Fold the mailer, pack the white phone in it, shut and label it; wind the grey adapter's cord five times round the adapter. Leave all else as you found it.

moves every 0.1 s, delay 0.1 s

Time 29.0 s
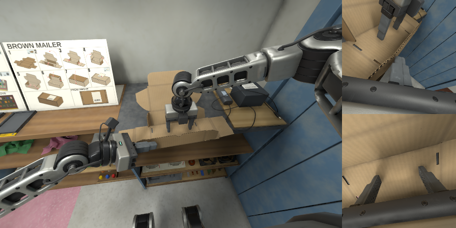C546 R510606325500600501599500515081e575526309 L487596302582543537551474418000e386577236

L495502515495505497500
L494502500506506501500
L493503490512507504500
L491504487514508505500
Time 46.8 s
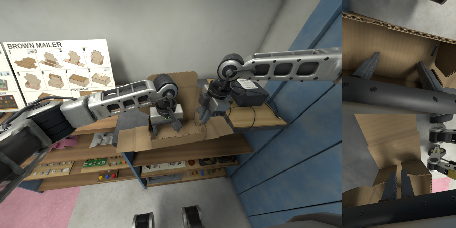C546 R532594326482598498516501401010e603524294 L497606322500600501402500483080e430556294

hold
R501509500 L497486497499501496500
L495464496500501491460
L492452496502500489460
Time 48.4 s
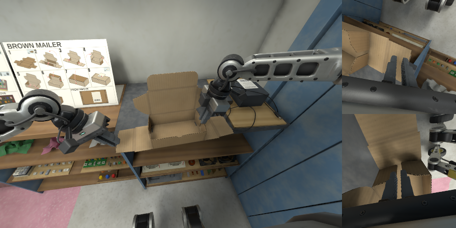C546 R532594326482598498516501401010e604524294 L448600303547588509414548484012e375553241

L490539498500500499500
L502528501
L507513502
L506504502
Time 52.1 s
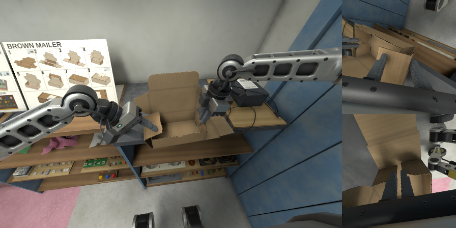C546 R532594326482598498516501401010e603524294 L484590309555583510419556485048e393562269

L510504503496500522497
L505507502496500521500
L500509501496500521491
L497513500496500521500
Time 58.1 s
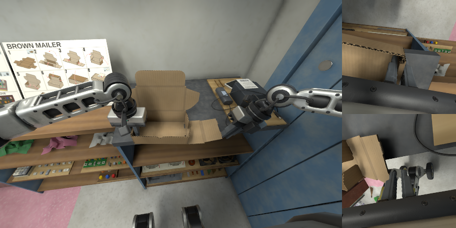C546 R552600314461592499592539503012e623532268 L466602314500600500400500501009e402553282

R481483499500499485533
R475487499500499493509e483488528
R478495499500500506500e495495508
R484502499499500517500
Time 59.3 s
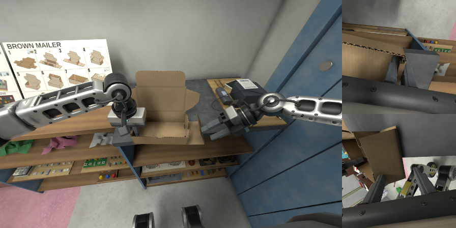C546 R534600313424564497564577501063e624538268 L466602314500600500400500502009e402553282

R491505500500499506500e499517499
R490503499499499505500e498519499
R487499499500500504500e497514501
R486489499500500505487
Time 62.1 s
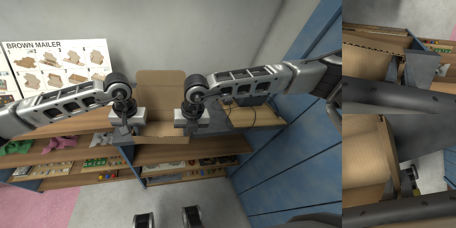C546 R517603313500600500600500502009e587534305 L467602314500600500400500501009e402552282

R493500543500492500500 L489504532500494500500
R490500552500491500500 L486504539500493501500
R490500551500491500500 L487504539500493501500
R490500551500492500500 L487504539500492500500
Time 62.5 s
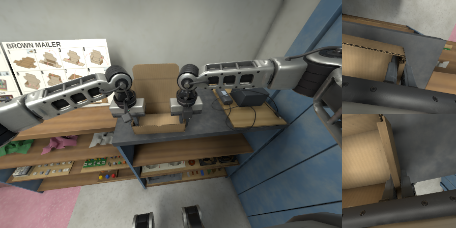C546 R513603333500600499599500513010e579535309 L463602329500600500400500491009e406551285

R490500552501492500500 L487504539500492500500
R490500552501491500500 L487504539500492500500
R491501549501491501500 L488505536500493501500
R495507531 L492510523500494501500
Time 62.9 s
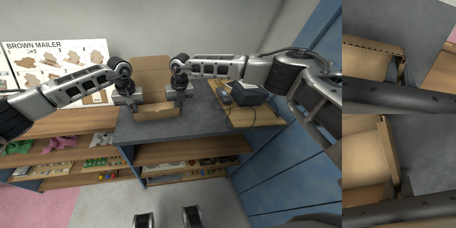C546 R508603355500600499597500524010e564537312 L459602345500600500402500480009e413549289

R499512512 L496516509500496500500
R501518504 L499522504500497500500
R501523503 L500527503499497500500
R501523502499498499504 L500524502499497500504
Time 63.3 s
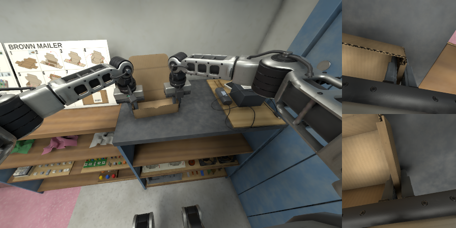C546 R507604359500600501597500524010e562538313 L459604348500600501403500477010e415550291

R501518501
R500507500 L500509501
R501501499499499500516 L500503501499499500517
R501500499 L500502501
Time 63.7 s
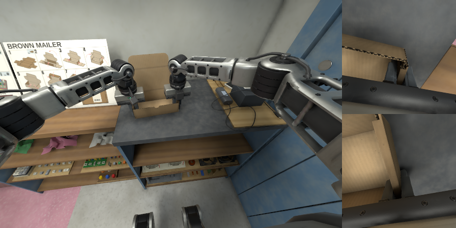C546 R508606358500600501597500525023e562539312 L459606348499600501403500475023e415551290

hold
R499499500 L500500500500499499500
hold
hold
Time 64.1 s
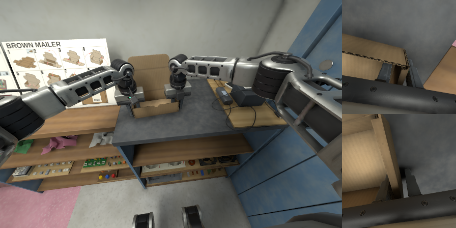C546 R508606357500600500597500525026e563539312 L459606347500600500403500475026e415550290

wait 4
L500499500
hold
L500500500
hold
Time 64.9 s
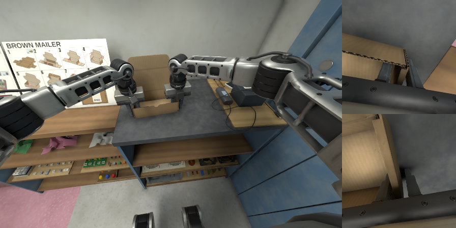C546 R508606357500600500597500525026e562538312 L459606347500600500403500474026e415550290

R500497501 L500497500
R499478505 L499478504
R497459509 L498459508
R496456512 L498456507
R497465512 L499465504
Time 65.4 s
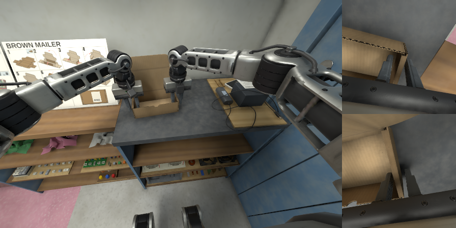C546 R507596359500600500597500525026e561534312 L458596349500600500403500474026e415546291

R497480511 L499480504
R497494508500500500474 L499494506500500500474
R498504504 L500504505
R499509502 L500509502
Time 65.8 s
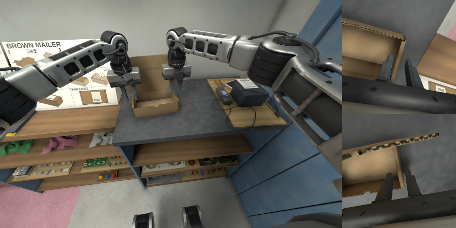C546 R506587364500600500597500526015e556530312 L458587351500600500403500474022e417541292

R500511501 L500511500
R500511500 L500511500
R500512500 L500511500
R501514500 L500514500
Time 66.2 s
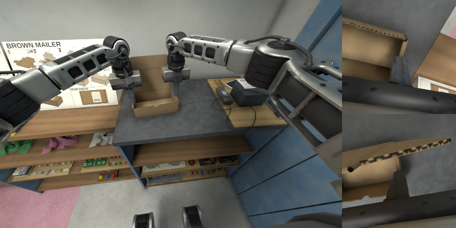C546 R506590365500600500597500525000e555532312 L458590352500600500403500474000e417542292

R501515500 L499514500
L499514500498500501500
hold
hold
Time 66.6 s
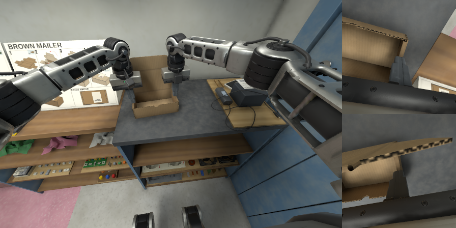C546 R505591365499600501597501525000e555533313 L458591353501600501403501474000e417543293

hold
R502499498 L499499498
R505486495499502499500e509487500 L499486494499501500540
R521476491500513500500 L495475483500502498540
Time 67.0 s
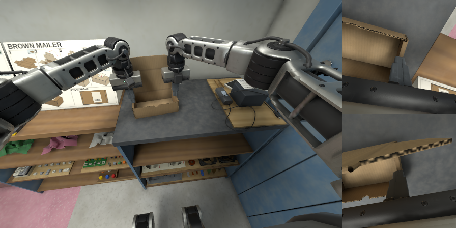C546 R506590364500600500597500525000e557530312 L458590351500600500403500475000e416541292

R539474486500524500540 L490472471501503495535
R549481484500529500540 L488477467501504494500
R550484483500531500540 L487479467501504494500
R550485481499531500540 L488478466501505495500
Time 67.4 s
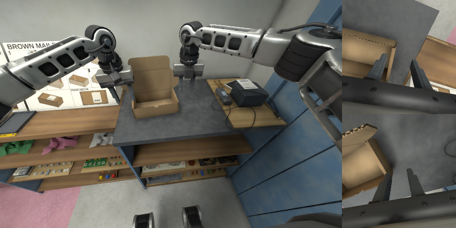C546 R523581358500600501600500490054e579525308 L454579339507600501402507480050e402540284

R550486480499531500526 L488478466500505495500
R550487481499531500500 L488478467500504494500
R550487481499530500500 L488480469500504494500
R550486480500530500500e538494471 L492488480
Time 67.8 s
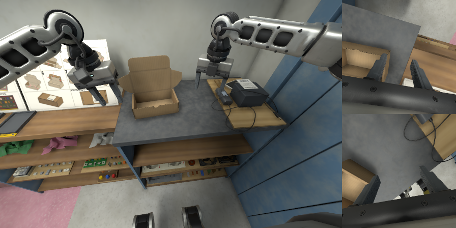C546 R544575350500600500584500446084e598523298 L448570325515599503402515486050e390539274

R550487480500530500500 L498496493
R550488481499530500500
R550487481499530500500 L500500500
R549487481499530500500
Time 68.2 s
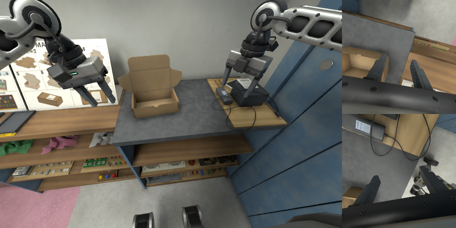C546 R563569342500600500557501418084e610522287 L447567321517599502402517488050e390538273

R546488482500528499500
R529493489500518499500
hold
hold
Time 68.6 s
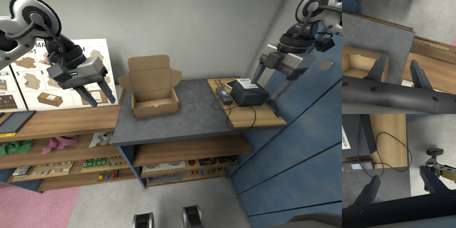C546 R581564335500600501521501402084e619524275 L447567321517599502402517488050e389538273

hold
B501500500
B510500500
B525500500
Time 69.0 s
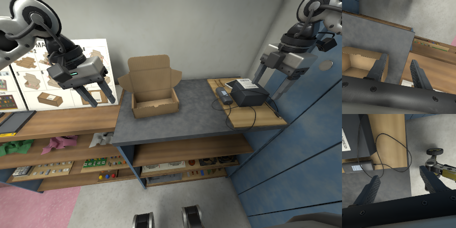C546 R582564335500600500521500402084e619524276 L447567321517599502402517487050e389538274

B539500500
B545500500
B541500500
B528500500
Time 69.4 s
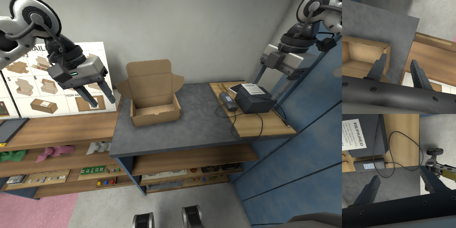C546 R582564335500600500521500402084e619523277 L447567321517599502402517487050e389538275

B511500502
B500500510
B497500524
L499500500 B499500540
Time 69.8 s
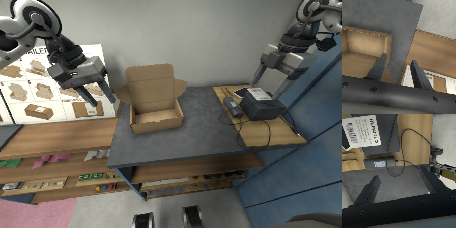C546 R581564335500600500521500402084e619524275 L447567321517599502402517488050e389538273

B500500553
R499500501 L499500500 B500500562
B500500568
R499500500 B501500569
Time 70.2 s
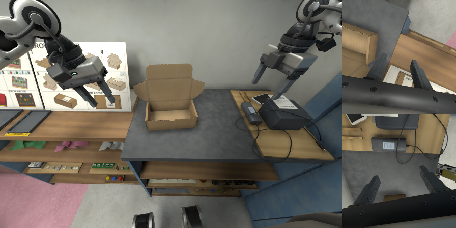C546 R581564335500600500521500402084e617523279 L447567321517599502402517487050e388538270

B501500566
B500500559
B500500549
B500500536
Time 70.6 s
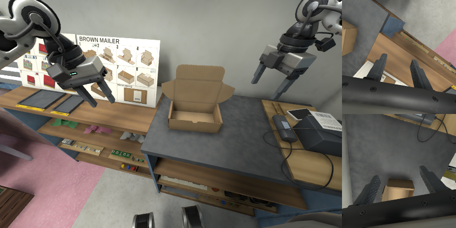C546 R581564335500600500521500402084e619523275 L447567321517599502402517487050e389538273

R501500500 B500500520
L501500500
R502500499
hold
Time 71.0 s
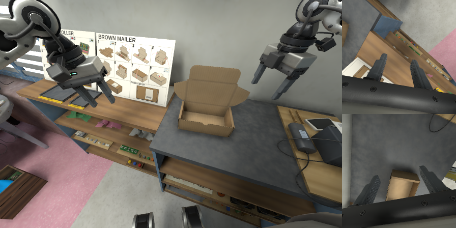C546 R581564335500600500521500402084e619524275 L447567321517599502402517488050e390538273

hold
hold
R523503500500501500500
R546506500500502500500
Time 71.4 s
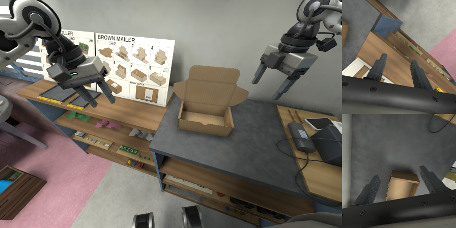C546 R583564335500600500522500402084e620524273 L447567321517599502402517487050e390538273

R555507499500503500500
R554507499500503500500
R553507499500503500500
R554507499500503500500
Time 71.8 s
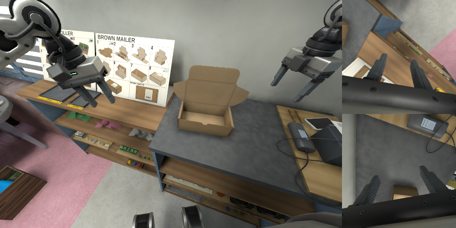C546 R606567335500600500517500401084e624528266 L447567321517599502402517488050e390538273

R554507499500503500500
R553507499500503499494
R553509498500503499500
R552512496
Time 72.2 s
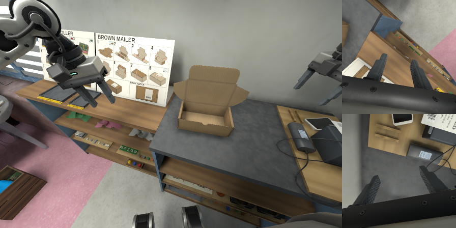C546 R627570334500600500513500401081e625529264 L447567321517599502402517487050e389538273

R551515493500502499500
R550517491500503499500
R550518491501503500500
R546517491501503500500e495498513
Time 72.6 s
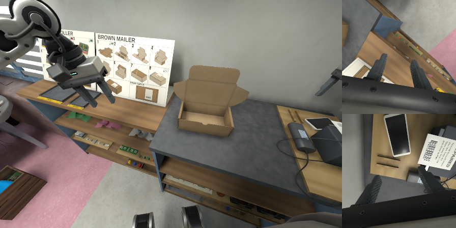C546 R649576331500600500509500400078e625530264 L447567321517599502402517487050e390538273

R528510495500502499500
R509502500
R500500501
hold
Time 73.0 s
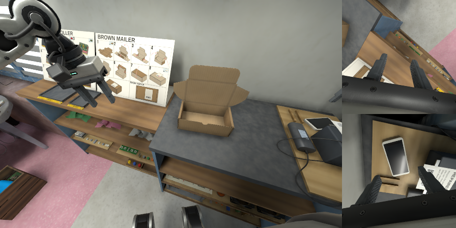C546 R662580329500600500507500400078e623530268 L447567321517599502402517487050e390538273

hold
hold
R503518503500500500496
R506537505500499500500
